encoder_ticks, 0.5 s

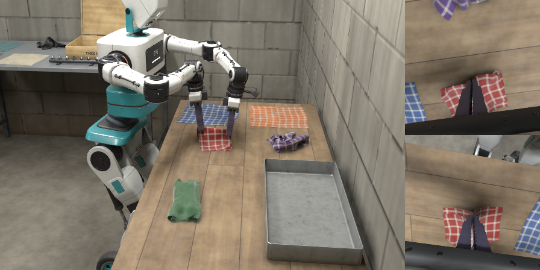R joints 89 37 -90 123 82 -88 75, 382 -104 70, 12 3 -99, -20 98 0, 6. L joints 89 -9 -95 49 99 -88 -111, 498 -76 45, -12 -3 -99, 19 -98 0, 4. Torso joints 328. Base. Camera 914 -1910 876, -25 88 -41, 96 28 0
3062,2464,1022,3446,2982,1050,2904,6,3060,1949,965,2611,3175,1048,783,4,328,0,0,2048

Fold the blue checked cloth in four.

3129,2475,1093,3435,3093,990,2836,7,3134,1961,1000,2634,3216,992,849,6,329,0,0,2048
